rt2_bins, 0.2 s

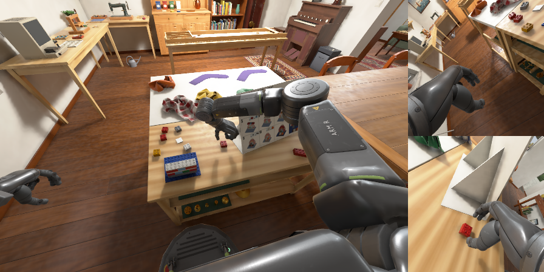R 505 -230 65, -1 0 -100, -9 -100 0, 54, tips 15 12 124, 24 82 125, 6 81 125, -10 40 66, -22 39 60. L 361 430 130, 0 0 -100, -100 9 0, 42, tips 15 -18 124, 24 -75 125, 7 -75 126, -10 -41 66, -21 -39 60. Base. Head -13 46. Camera 95 -17 587, 64 -16 -75, -23 -97 1

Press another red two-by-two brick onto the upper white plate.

0 129 128 121 128 128 128 111 128 128 128 128 128 128 128 128 128 128 128 128 128 128 128 128 128 128 128 128 128 143 128 128 128 128 128 128 128 128 128 128 128 128 128 128 128 128 128 128 128 128
